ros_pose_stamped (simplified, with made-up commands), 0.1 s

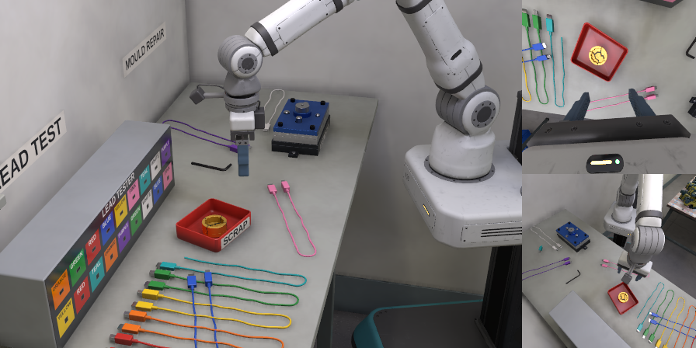R 592 169 157, -1 0 -100, -8 -100 0, 72. Camera 700 1520 881, -9 -87 -49, -99 11 -1
pose: {position: {x: 0.5922, y: 0.1690, z: 0.1569}, orientation: {x: -0.999, y: 0.039, z: 0.004, w: 0.001}}
gripper: {position: 0.0720}

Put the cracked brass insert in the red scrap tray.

finished: true
